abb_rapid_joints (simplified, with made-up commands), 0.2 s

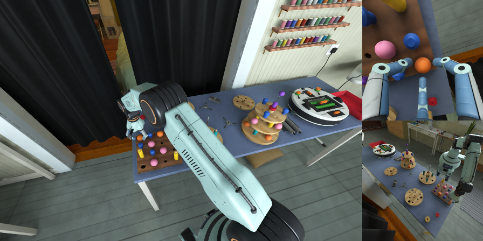R joints -11 54 67 -2 51 -13, 603 122 48, 0 0 -100, 91 42 0, 49, tips 0 -32 146, 28 16 146, -28 16 146. Torso joints 277. Base. Camera 41 170 745, 58 -34 -74, -51 -86 0
MoveAbsJ [-10.9,54.0,67.2,-1.6,51.3,-13.0], v10, fine, tool0;
g_MoveTo 48.6;
Set_thumb [0.0,-32.4,146.5];
Set_index [27.8,16.4,146.2];
Set_middle [-27.8,16.3,146.4];
Set_torso [276.7];
Set_base [0.0,0.0,0.0];

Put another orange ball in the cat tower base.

MoveAbsJ [-10.9,55.2,66.9,-1.7,50.3,-12.9], v80, fine, tool0;
Set_thumb [0.0,-32.0,146.4];
Set_index [27.9,16.5,146.2];
Set_middle [-27.4,16.0,146.3];
